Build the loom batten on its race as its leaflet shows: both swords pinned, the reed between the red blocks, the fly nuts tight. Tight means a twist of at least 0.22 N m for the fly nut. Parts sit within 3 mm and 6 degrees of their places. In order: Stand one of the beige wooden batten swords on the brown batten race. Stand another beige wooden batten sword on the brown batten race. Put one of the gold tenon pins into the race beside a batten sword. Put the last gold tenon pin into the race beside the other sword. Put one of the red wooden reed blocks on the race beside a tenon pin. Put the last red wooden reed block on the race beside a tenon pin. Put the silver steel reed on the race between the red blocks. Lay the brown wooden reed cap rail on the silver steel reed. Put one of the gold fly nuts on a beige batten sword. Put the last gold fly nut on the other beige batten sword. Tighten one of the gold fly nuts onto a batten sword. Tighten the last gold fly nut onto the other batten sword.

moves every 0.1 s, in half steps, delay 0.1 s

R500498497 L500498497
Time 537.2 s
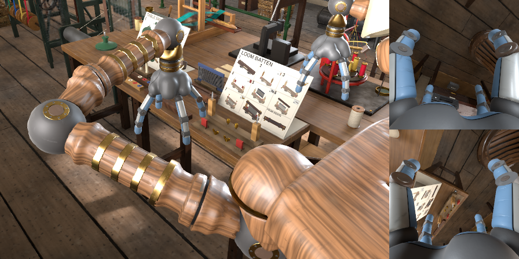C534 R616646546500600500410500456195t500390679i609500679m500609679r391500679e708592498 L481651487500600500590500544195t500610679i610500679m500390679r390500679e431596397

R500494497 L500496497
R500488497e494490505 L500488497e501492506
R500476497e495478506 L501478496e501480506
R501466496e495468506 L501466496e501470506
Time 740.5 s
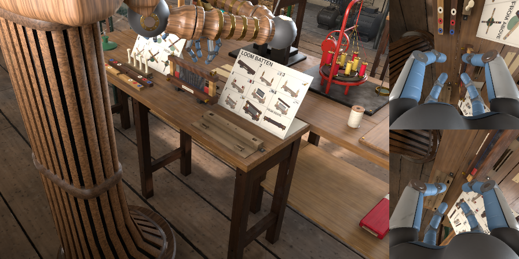C534 R509659631500600501592499540060t500460679i540500679m500540679r460500679e570600546 L449660697500600500495500600060t500540679i540500679m500460679r460500679e352552703

done
